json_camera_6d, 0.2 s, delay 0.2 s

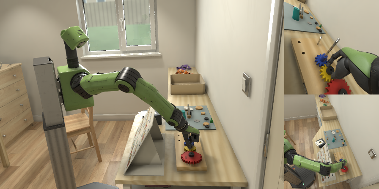R 247 262 1253, 7 94 34, 88 -22 43, 2, tips 1 36 124, 30 60 125, 6 45 70, -10 42 62. Base. Camera 737, -6 -94 -32
{"arm": {"position": [0.247, 0.262, 1.253], "rotation": [-0.479, -0.268, 0.836, 0.875, -0.218, 0.432], "gripper": 0.002, "thumb": [0.001, 0.036, 0.124], "index": [0.030, 0.060, 0.125], "middle": [0.006, 0.045, 0.070], "ring": [-0.010, 0.042, 0.062]}, "base": [0.000, 0.000, 0.000]}

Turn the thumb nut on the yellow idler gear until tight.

{"arm": {"position": [0.248, 0.262, 1.253], "rotation": [-0.479, -0.269, 0.835, 0.875, -0.219, 0.432], "gripper": 0.000, "thumb": [0.017, 0.044, 0.121], "index": [0.021, 0.050, 0.120], "middle": [0.006, 0.045, 0.069], "ring": [-0.010, 0.042, 0.062]}, "base": [0.000, 0.000, 0.000]}
